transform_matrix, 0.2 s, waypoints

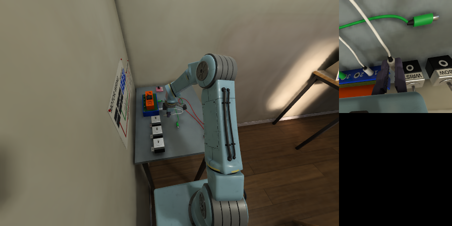R 581 79 51, 0 14 -99, -100 0 0, 13. Base. Camera 19 170 658, 68 -12 -72, -18 -98 0
matrix: 0.002 -1.000 0.001 0.581 -0.990 -0.002 0.144 0.079 -0.144 -0.001 -0.990 0.051; gripper: 0.013
base: 0.000 0.000 0.000

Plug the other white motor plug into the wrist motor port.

matrix: 0.003 -1.000 0.001 0.579 -0.990 -0.003 0.144 0.079 -0.144 -0.001 -0.990 0.050; gripper: 0.000
